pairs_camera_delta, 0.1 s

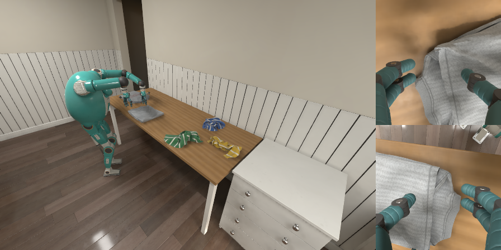R -675 -227 1797, 13 90 41, -81 -14 57, 66, tips 0 -42 146, 12 41 147, -12 41 147. L -528 -270 1932, 7 93 36, 51 28 -82, 66, tips 0 42 145, 12 -41 146, -12 -41 146. Base. Camera 1666, 5 -85 -52

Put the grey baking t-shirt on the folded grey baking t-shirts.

R: position x=+7 y=+9 z=+2 rotation rx=+0.4 ry=-0.1 rz=+0.3 grip=+1 middle middle_x=+0 middle_y=+0 middle_z=+0 | L: position x=+0 y=+4 z=-5 rotation rx=+0.2 ry=-0.1 rz=+0.1 grip=+1 thumb thumb_x=+0 thumb_y=-1 thumb_z=+0 index index_x=+0 index_y=+0 index_z=+0 middle middle_x=+0 middle_y=+0 middle_z=+0
